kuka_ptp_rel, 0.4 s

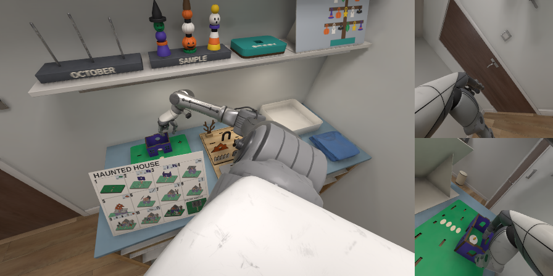R joints 17 55 -11 85 84 -65 -48, 609 -484 935, 4 3 -100, 65 76 5, 24, tips 14 23 134, 16 79 135, 7 47 77, -11 44 69. L joints -10 52 -20 132 -7 -50 57, 521 354 1042, 46 0 -89, -89 1 -46, 104, tips 9 10 133, 25 -112 135, 6 -113 135, -11 -113 131. Torso joints 872. Base. Head -58 47. Camera 97 -68 1570, 36 -58 -73, -85 -53 0

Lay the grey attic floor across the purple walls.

R: PTP_REL {A1 -15.11, A2 3.88, A3 6.35, A4 14.99, A5 -7.54, A6 7.22, A7 18.52}
R: GRIP(33.7)
R: SET_thumb({thumb_x 0.2, thumb_y -3.5, thumb_z -0.1})
R: SET_index({index_x -0.1, index_y 2.0, index_z 0.1})
R: SET_middle({middle_x -0.2, middle_y -0.1, middle_z 2.8})
R: SET_ring({ring_x 0.0, ring_y -0.3, ring_z 1.2})
L: PTP_REL {A1 0.12, A2 0.01, A3 -0.04, A4 -0.15, A5 0.09, A6 0.03, A7 -0.01}
